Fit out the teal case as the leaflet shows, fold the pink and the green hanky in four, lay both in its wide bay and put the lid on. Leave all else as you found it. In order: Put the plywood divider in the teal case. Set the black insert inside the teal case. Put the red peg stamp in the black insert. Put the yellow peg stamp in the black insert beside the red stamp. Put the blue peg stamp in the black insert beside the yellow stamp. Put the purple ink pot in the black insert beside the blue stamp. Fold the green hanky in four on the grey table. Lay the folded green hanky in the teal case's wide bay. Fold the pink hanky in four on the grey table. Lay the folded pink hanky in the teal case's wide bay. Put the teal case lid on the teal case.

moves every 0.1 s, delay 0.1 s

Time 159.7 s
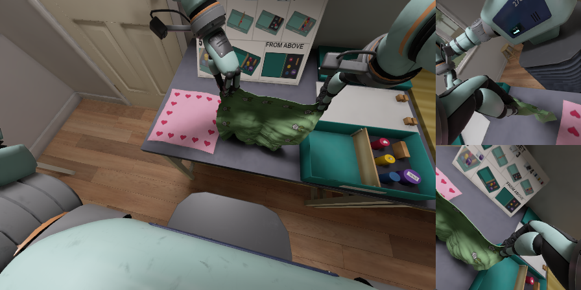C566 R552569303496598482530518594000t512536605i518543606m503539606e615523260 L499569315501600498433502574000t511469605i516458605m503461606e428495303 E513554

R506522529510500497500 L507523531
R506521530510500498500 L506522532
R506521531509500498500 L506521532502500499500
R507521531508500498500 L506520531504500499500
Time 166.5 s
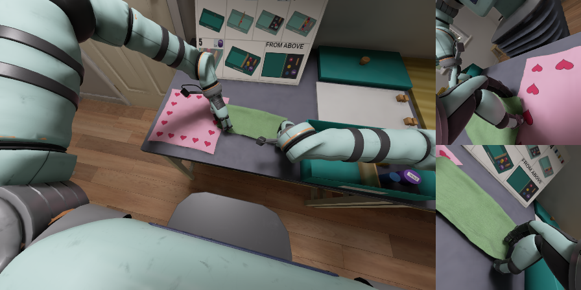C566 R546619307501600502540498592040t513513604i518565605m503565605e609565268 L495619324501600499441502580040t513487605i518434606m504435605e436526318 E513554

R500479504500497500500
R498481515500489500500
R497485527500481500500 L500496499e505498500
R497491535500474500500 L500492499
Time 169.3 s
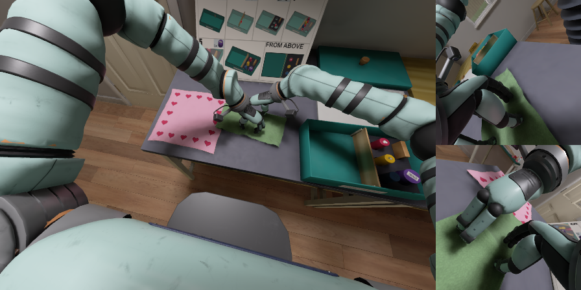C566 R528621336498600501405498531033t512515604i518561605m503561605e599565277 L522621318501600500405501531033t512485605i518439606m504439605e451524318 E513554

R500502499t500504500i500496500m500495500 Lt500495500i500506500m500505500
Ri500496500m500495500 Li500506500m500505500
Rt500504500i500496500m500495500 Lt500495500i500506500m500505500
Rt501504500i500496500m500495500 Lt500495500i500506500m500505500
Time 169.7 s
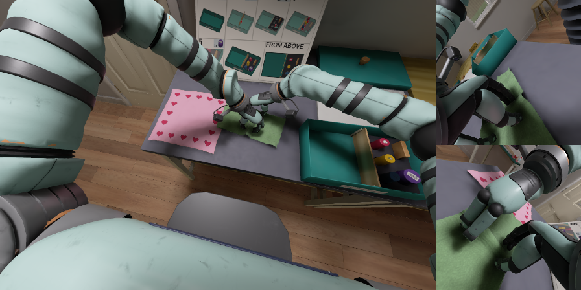C566 R528621336498600501405498531026t512517604i518556605m503555605e599565277 L522621318501600500405501531024t512482605i518445606m504445605e451524318 E513554

Rt501505500i500496500m500495500 Lt501494500i500507500m500505500
Ri500496500m500495500 Lt501494500i500507500m500505500
Rt500505500i500495500m500495500 Lt501494500i500507500m500505500
Ri500495500m500495500 L499503499t500494500i500507499m500505500
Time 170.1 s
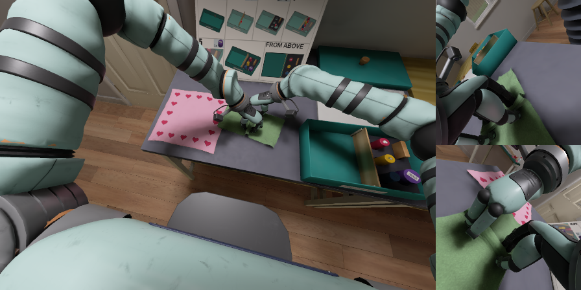C566 R528621336498600501405498531018t512520604i518551605m503549605e599565277 L522621318502600500405502531013t512478605i518453606m504451605e451524318 E513554

Rt500505500i500495500m500495500 Lt500494500i500508498m500505500
Rt500505500i500495500m500495500 Lt500493500i500507498m500506500
Rt500505500i500495500m500495500 Lt501498500m500506500
Rt500504500i500494500m500494500 Lm500506499
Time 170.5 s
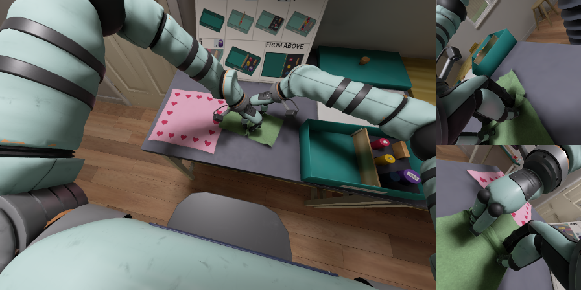C566 R528621336498600501405498531010t512522605i518546606m503544606e600565277 L522621318502600500405502531004t512474605i518458605m504457606e451524318 E513554

Rt500501500i500494499 Lt502482495i498510496m500505497
Ri500494498m500499499 Lt504469487i497518491m500509494
Rt501511498i499494498m501496498 Lt506459478i496524486m501512492
Rt503526491i498486493m501492495
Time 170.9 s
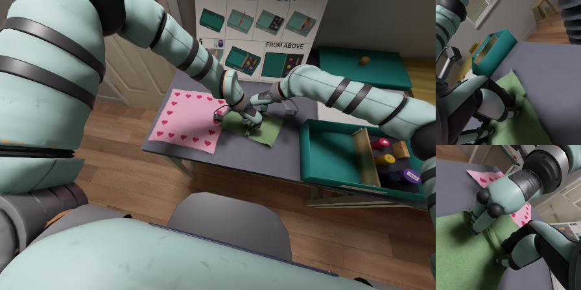C566 R528620336498600501405498531007t512521605i519542606m503541606e600565277 L522621318502600500405502531001t512473605i518460605m506459605e451524318 E513554

Rt505537483i497478488m501488493
R501502500t505537481i497476486m501489493 L499502499i496524485
R501496500 L499497499m501514492
R501490499m501490494 L499491499
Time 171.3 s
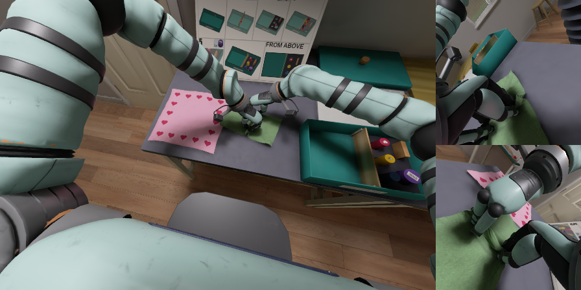C566 R528620335498600501405498531000t515528604i517540605m504537603e599565277 L522620318502600500405502531000t512472605i518460605m503459605e451524317 E513554

R500485499500500500500t503534481i497477486m501489494 L499487498t506461478
R500485498 L499485498
R500490498t502534481 L499489498
Rt502535481
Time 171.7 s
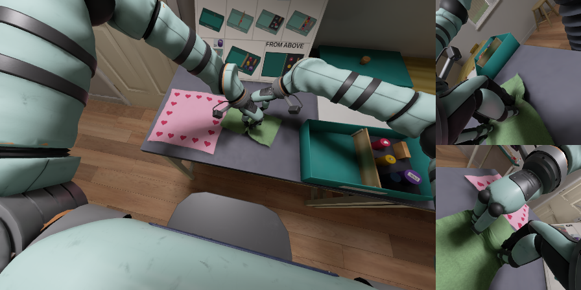C566 R528615335498600501405498531000t516529604i518540605m504536604e600562276 L522615318502600500405502531000t512472605i518460605m504459606e450520316 E513554

Ri497476486
R499499500
Ri496475485
hold
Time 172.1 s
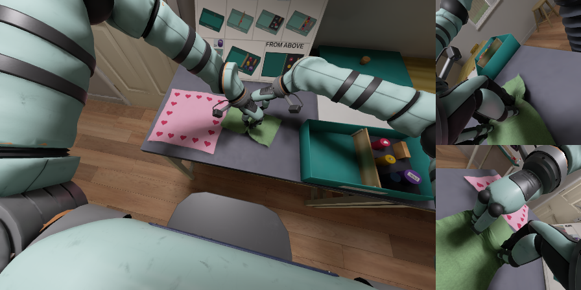C566 R528615335498600501405498531000t516529604i518540605m504536604e600561276 L522615318502600499405502531000t512472605i518460605m504459606e450519316 E513554

Rt502536480
Le494508503
L500499498e489513505
Le488515505
Le486516505
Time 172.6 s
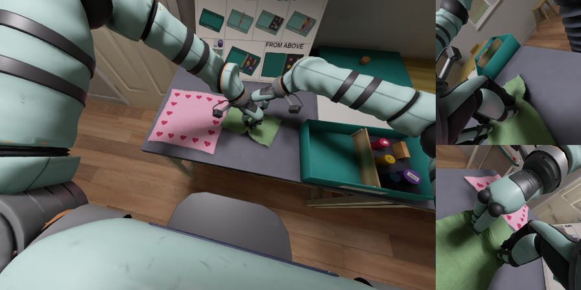C566 R528615335498600501405498531000t516529604i518540605m504536604e600561277 L522615318502600500405502531000t512472605i518460605m504459606e448521317 E513554

L499498499500500499500e484519505
L499499498e483523505
Le483527505
Le482531504
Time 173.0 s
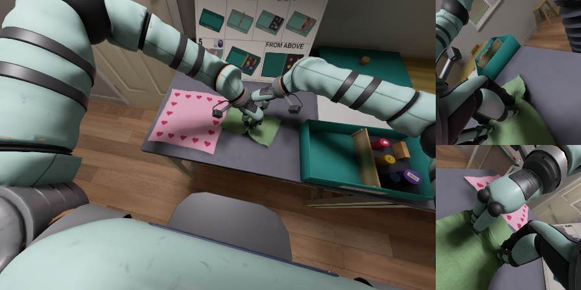C566 R528615335498600501405498531000t516529604i518540605m504536604e600561276 L522615318502600499405502531000t512472605i518460605m504459606e441529319 E513554

L500499499e481534502
L500497499e483535500
R500494498 L499493498e489522500
R500486498 L499487497
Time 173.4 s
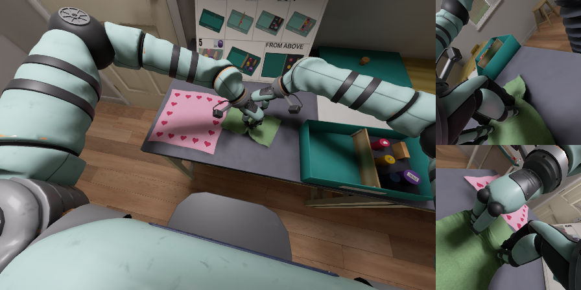C566 R528615335498600501405498531000t516529604i518540605m504536604e600561276 L522615318502600499405502531000t512472605i518460605m504459606e434542320 E513554

R501475497 L501476496
R502466495500499500500 L502466494500499500500
R502461492t502536480 L503462491
R504461490500499500500 L504462489500499500500
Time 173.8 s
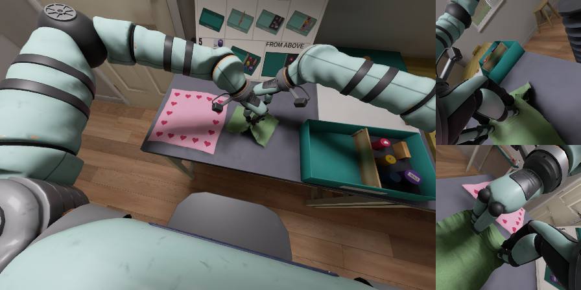C566 R528605334498600501405498530000t516529604i518540605m504536604e602556276 L522605317502600500405502530000t512472605i518460605m504459606e431537319 E513554

R507471483500498500500 L507471481500498500500
R509483475499496500500 L511484474499497500500
R510495473499496500500 L512496472499497500500
R511504474500496500500 L512505473500497500500
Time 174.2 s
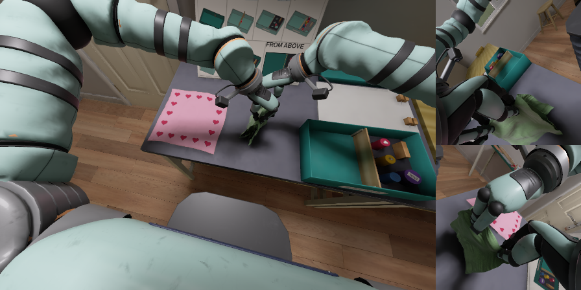C566 R531593327498600501404498527000t516529604i518540605m504536604e608549272 L526594310502600500404502527000t512472605i518460605m504459606e434528318 E513554

R510508475500496500500 L511509472500498500500e510526505
R513510474499496500500 L515510470500498500500e505580507
R518511472499496500500 L520511471500496499500e514603499
R526510474 L527509476500495498500e526580491
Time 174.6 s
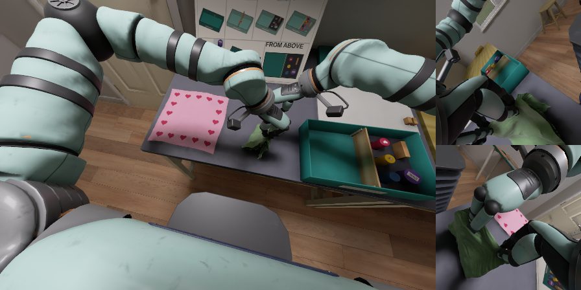C566 R536597316498600501402498522000t516529604i518541605m504536604e614550265 L532597298501600500403501524000t512472605i518460605m504458606e438542320 E513554

R534507479500498500500 L534506480500496499500e536546489
R540503485 L539503484500498499500e539523489
R542501489 L541501489
R541501491 L540502491500500498500
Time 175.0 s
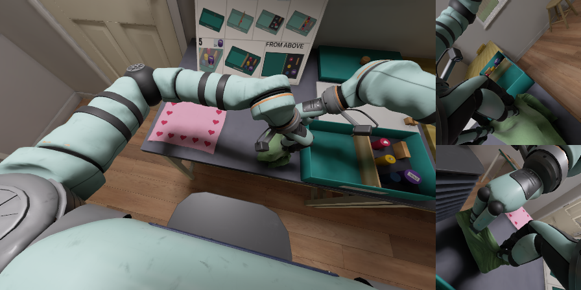C566 R550600307498600501402497519000t516529604i518541605m504536604e623549251 L546600289502600499402503519000t512472605i518460605m504459606e453565316 E513554

R540502491 L539502492
R538504492 L537504492500500498500
R536507493e505494483 L535506492
R533509493 L532509493500500497500
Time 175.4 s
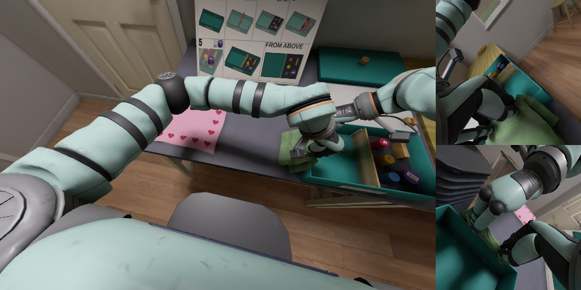C566 R567602303497600501402497519000t516529604i518541605m504536604e628547239 L564602285504600499402504519000t512472605i518460605m504459606e469567311 E513554

R531510494 L530511494
R528513494 L527514495500500498500
R525516495 L524516495500500497500e520502486
R522517495 L521517495e517497488
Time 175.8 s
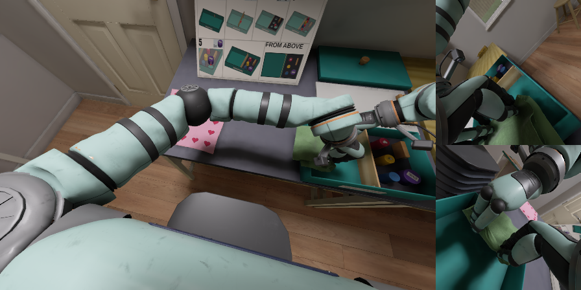C566 R581607301497600501402497519000t516529604i518541605m504536604e629546232 L578608283506600498402507519000t512472605i518460605m504459606e481569304 E513554

R520516495 L519517496500500497500e517498488
R518513496 L517514496500500497500e516499487
R516511497 L516511496500499497500e515498487
R512507497 L512507497e513497489
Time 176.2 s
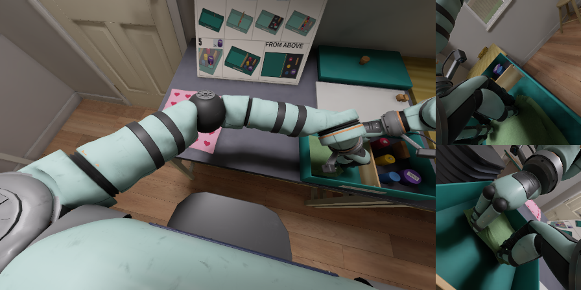C566 R591615299497600501402497519000t516529604i518541605m504536604e629548230 L587615281510599498402510519000t512472605i518460605m504458606e488568298 E513554

R508504497 L508504498e509498492
R504501498 L504502499500500499500e505499495
L500500499
hold
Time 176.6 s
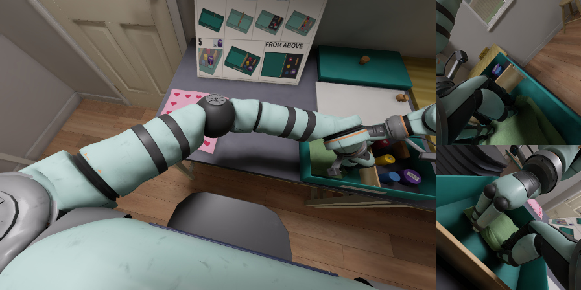C566 R595618298497600501402497519000t516529604i518541605m504536604e630548229 L592618280512599497402512518000t512472605i518460605m504458606e492566295 E513554

hold
Rt502535481 Lt506461479
Rt501531484i497479488m501494495 Lt505466483i497520488m500511493
Rt498515495i499497498m500506500 Lt502483493i499505496m500499497
Rt497497500i500512500m500520503 Lt501502499i500487501m499487499
Rt497490500i500516500m500517501 Lt501509500i500483501m499487500
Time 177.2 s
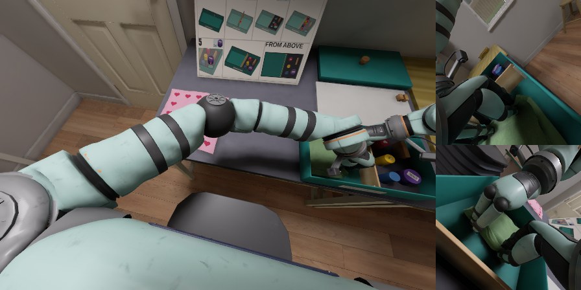C566 R595618298498600501402498519000t516530604i518542605m503537604e630548229 L592618280512599497402512518000t512471605i518459605m505457606e492566295 E513554

Rt496487500i500517499m500515500 Lt501512501i499483500m499485500
Rt498491501i500510500m500508500 Lt500509501i499490500m500492500
Ri500503500 Lt500503500i500497500m500497500
Rt500500501 Li500501500
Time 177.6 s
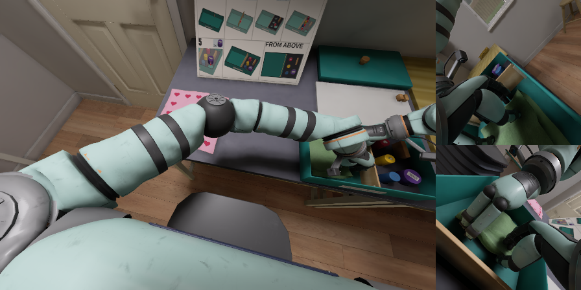C566 R595618298498600501402498519024t512521604i518559605m503556605e630548229 L592618280512599497402512518025t513479605i517441605m503441605e492566295 E513554

R498496500t500501500 L497494500m500501500
R497491500 L495488500e499488506
R495486500 L493479500e496482510
R494483500 L490472500e493487511
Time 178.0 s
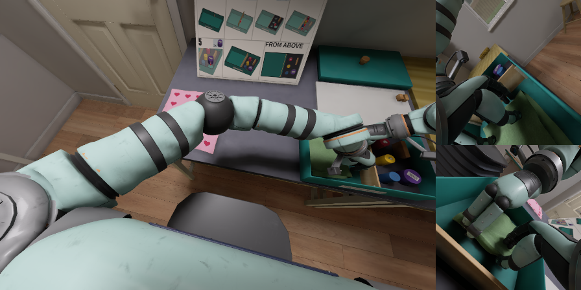C566 R595616298498600501402498519025t512521605i518559605m503558605e629548229 L591616281512599498402512518025t513479604i517442605m504442605e491564297 E513554

R493480500 L485470501e487497512
R492478501 L479471503e482504514
R489478504500501500500 L469478505e473512516
R487478507500503500500 L458488507e464519518
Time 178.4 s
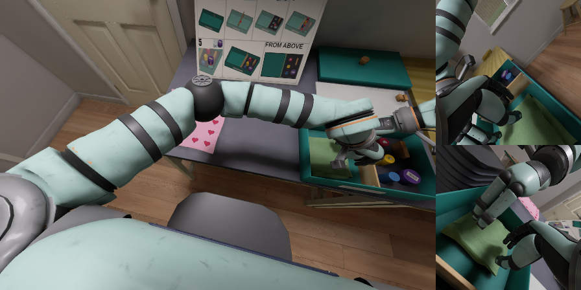C566 R592609299498600501402498519025t512521605i518559605m503558605e630544229 L585604282512599498402512518025t513480604i517442605m504442605e485561303 E513554

R484482511500506500500 L451495509e458522517
R481488516500509500500 L449498511e455519515
R478491520500511500500 L449498514500501501500e456519511
R476494523500513500500 L451497517500501502500e457516508
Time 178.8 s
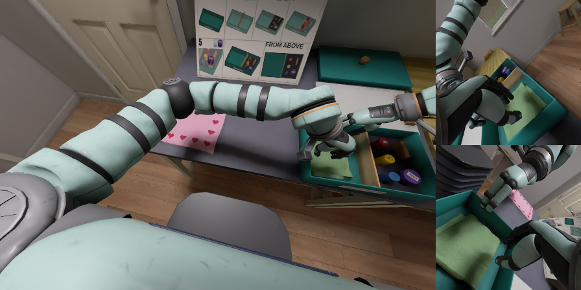C566 R586602304498600501404498527025t512521605i518559605m503558605e629543231 L566601286513599498402513518025t513480604i517442605m504442605e467569311 E513554

R475496525500514500500 L453496521500501503500
R475496526501515500500 L454495524501501503500
R475497525501515500500 L454495525501501503500
R475497525501514500500 L455494525500502503500
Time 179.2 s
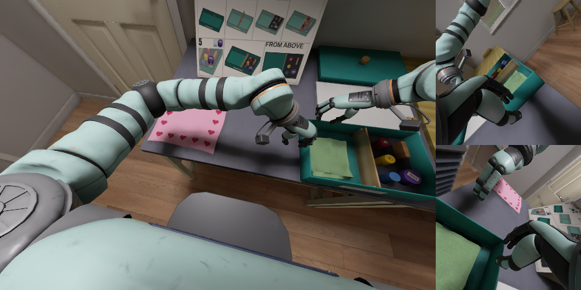C566 R576600315498600500412498547025t512521605i518559605m503558605e627545240 L545599295510599499402510519025t513480604i517442605m504442605e448573314 E513554

R476497524501513500500 L455494525500502503500
R478497522501513500500 L455494525500501503500
R482498518500511500500 L461495521
R486498513500508500500 L471495516500501502500
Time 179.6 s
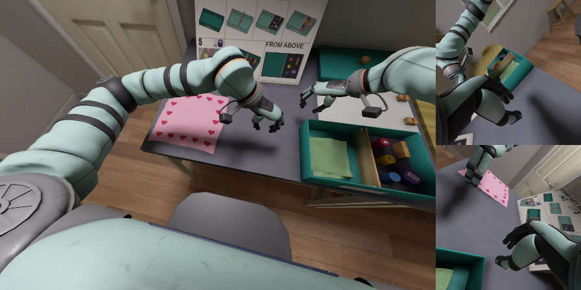C566 R566599326498600501423498564025t512521605i518559605m503558605e624546250 L525597306507600499402507521025t513480604i517442605m504442605e429569315 E513554

R491498508501505500500 L483497509
L494498503
hold
hold
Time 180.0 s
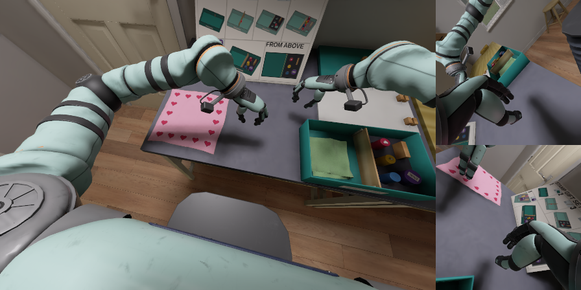C566 R562599330498600501429498570025t512521605i518559605m503558606e622546255 L517596311505600499403505522025t513480604i517442605m504442605e422567314 E513554

hold
hold
hold
L499498499500501499500e499498500
L500496497499502497500e497498500
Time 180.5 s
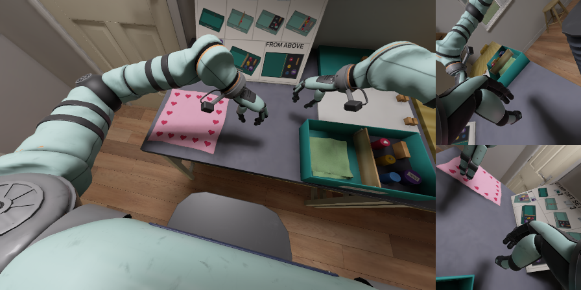C566 R562599330498600502429498570025t512521605i518559605m503558606e622546254 L517596311505600499403505522025t513480604i517442605m504442605e422567314 E513554

L501494496497503494500e495500499
L501491495495504491500e493501498
L502487495494504488500e490500497
L503483495493503484500e488500496
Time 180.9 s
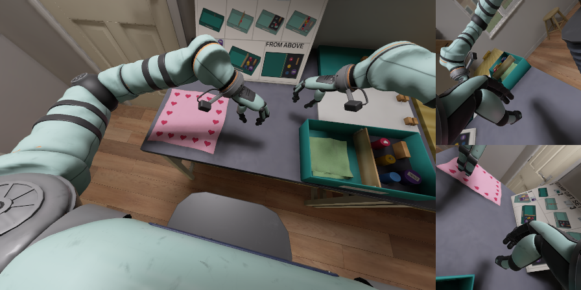C566 R562599330498600502429498570025t512521605i518559605m503558606e621546254 L518593310513599494404514526025t513480604i517442605m504442605e419566314 E513554

L503478497493502481500e486501495
L502473502492500478500e484501494
L502468508492496476500e483500493
L500465517492491474500e482500492
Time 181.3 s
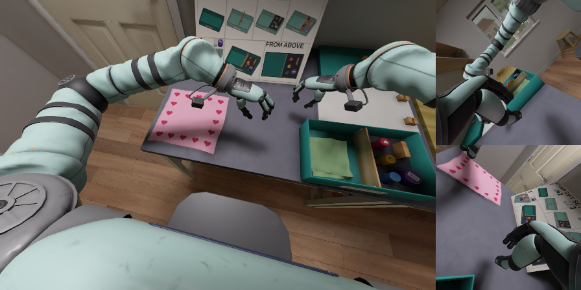C566 R562599330498600502429498570025t512521605i518559605m503558606e622546254 L521584309540590483413543525025t513480604i517442605m504442605e413566312 E513554

L497463527492485474500e481500490
L492464538492479475500e480499490
L485468548492474478500e480499489
L477476558492469483500e480499488
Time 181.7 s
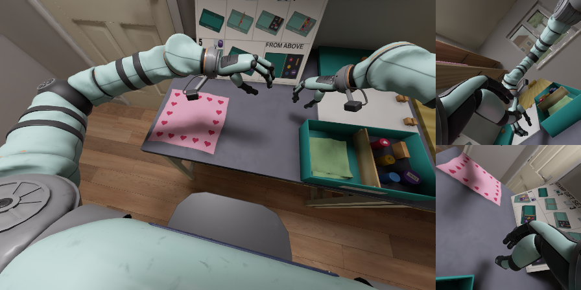C566 R562600330498600502429498570025t512521605i518559605m503558606e622547254 L521568321573566486433574502025t513480604i517442605m504442605e404564308 E513554

L468486564492465489500e480497487
L459499565491462495500e480497487
L450511562490461502500e481495487
L444523555487463509500e482494487
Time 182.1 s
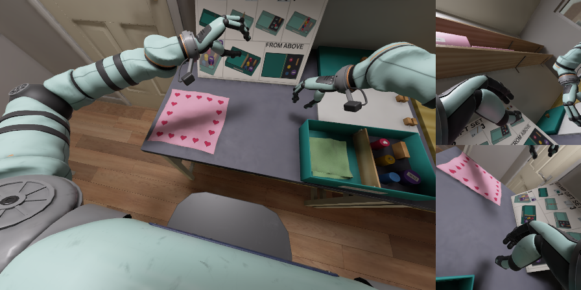C566 R562600330498600502429498570025t512521605i518559605m503558606e622547255 L508562349583553520457582463025t513480604i517442605m504442605e395562302 E513554

L439532544485467514500e484493488
Re499498503 L438538531483471517500e485493488
L439541517482475520500e487492489
L441540505481480521500e489491490
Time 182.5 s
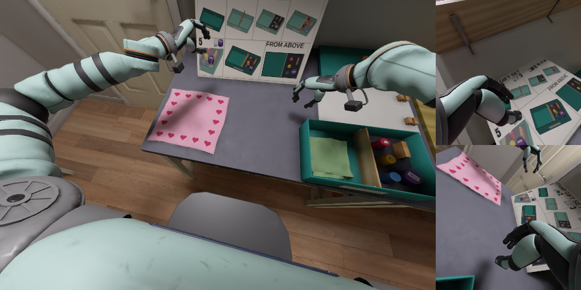C566 R562599330498600502429498570025t512521605i518559605m503558606e622546254 L481576370555573541470563428025t513480604i517442605m504442605e387558296 E513554

L446536495480485521500e491492491
L453532487480489519500e492492492
L460526483481493517500e494493494
L467521482483496514500e495495495
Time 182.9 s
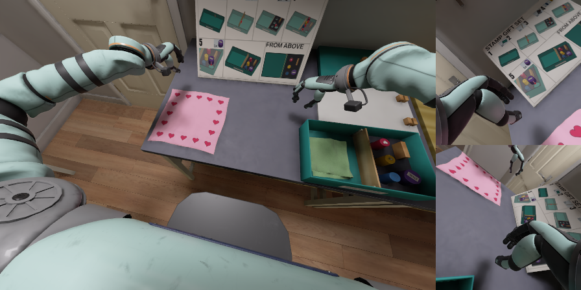C566 R562599330498600502429498570025t512521605i518559605m503558605e622546255 L456593369521594526476531408025t513480604i517442605m504442605e382555291 E513554

L475515483486498511500e497496497
L481509485489499509500e498498498
L488505489493500506500
L494502494496500503500
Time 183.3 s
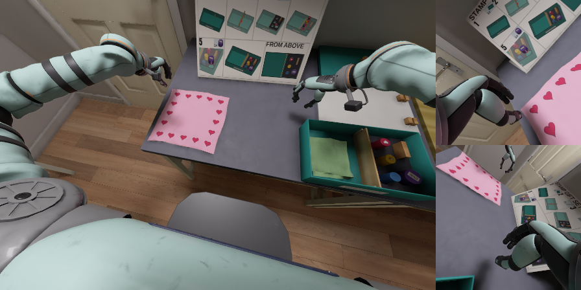C566 R562599330498600502429498570025t512521605i518559605m503558606e622546255 L444601362503600505476506403025t513480604i517442605m504442605e380552289 E513554

hold
hold
hold
hold
R490498502500503500500t500498500i500501500m500502500 L501501502t500502500i500498500m500498500
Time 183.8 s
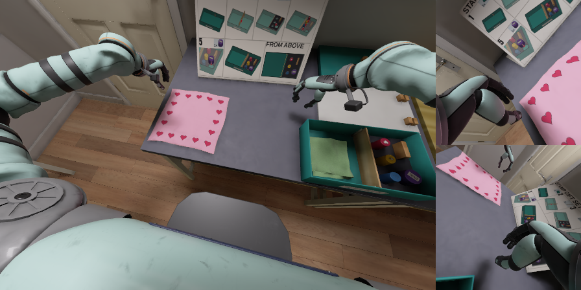C566 R562599330498600502429498570025t512521605i518559605m503558606e622545255 L442602360500600502476502403025t513480604i517442605m504442605e379552288 E513554

R478499506500506500500t500497500i500502500 L502503505
R465499511500508500500 L501504506i500498500m500498500
R456498514500510500500 L501505506t500501500
R451498515500512500500 L501507505
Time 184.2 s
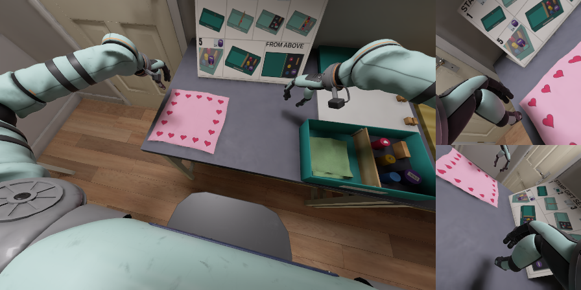C566 R553599333499600501434498575029t512518605i518560605m503560606e618546261 L443604362500600502476502403029t513481604i517440605m503440605e380553290 E513554

R451498515501512500500 L501510503
R451498515501512500500 L501512502
R451498514500512500500 L501514501
R451498514501512501500 L501515501
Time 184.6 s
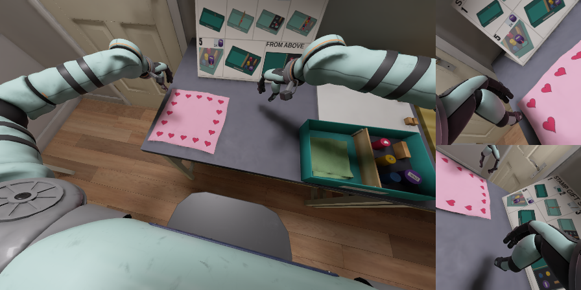C566 R532599340499600501449498586030t512518605i518560605m503560606e604547276 L443609364500600502476502403029t513481604i517440605m503439605e382557291 E513554

R452499515501512500500 L501514501
R452500515500512500500 L501512501
R454503514501512500500 L501509499
R462513511501510501500 L500507498
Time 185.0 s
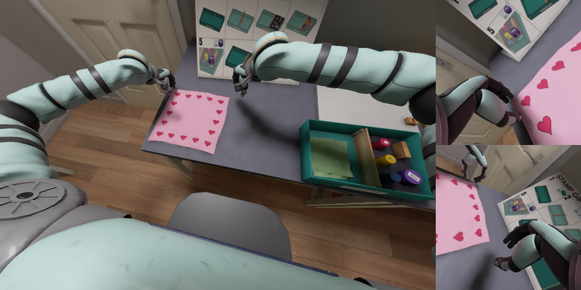C566 R510600347500600501465499594030t512518605i518560605m503560606e584548288 L444616365501600502476502403029t513481604i517440605m503439605e383561291 E513554

R473525507501507501500 L501507499
R486533503 L502506499
R496535501500501500500e487521499 L501504499
R501530499500501500500e492517498 L500502499
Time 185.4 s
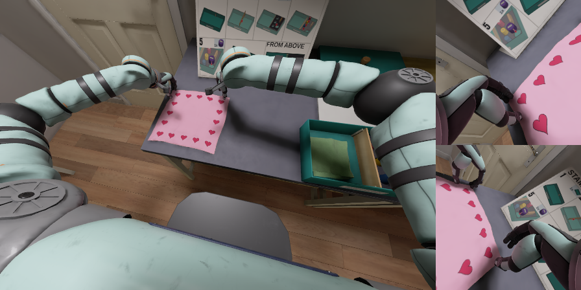C566 R497610352500600502476498597030t512518605i518560605m503560606e569555292 L444620365501600502476502403029t513481604i517440605m503439605e384563291 E513554

R501522499e495514498 L500501498
R501513499e497510498 L500501498
R501506499e498506499 L500502499t500501500
R501502499e499503499
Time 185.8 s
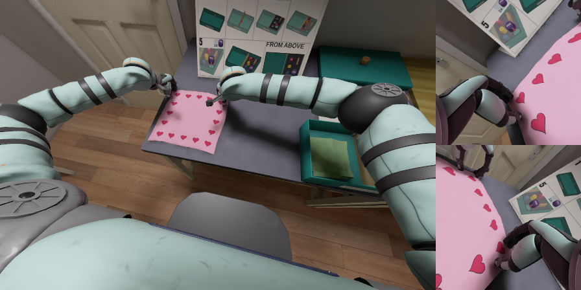C566 R497620352500600502476498597030t512518605i518560605m503560606e566560292 L444621365501600502476502403028t513481604i517440605m503439605e384564291 E513554

Re499502500
Rt501500500 Lt500502501
Lt500503501
Rt501503500i500498500m500497500 Lt500500501i500503500m500503500
Rt501504500i500496500m500494500 Lt500496500i500505500m500505500
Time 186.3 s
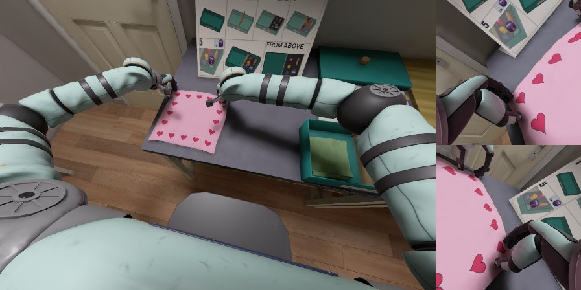C566 R497621352500600502476498597029t512518604i518560605m503560605e566561292 L444621366501600502476502403028t513481604i517440605m503440605e384564292 E513554

Ri500496500 Li500505500m500505500
Rt500504500i500496500m500494500 Lt500495500i500505500m500505500
Rt500504500i500496500m500494499 Li500505500m500505500
Ri500496500 Lt500496500i500505500m500505500
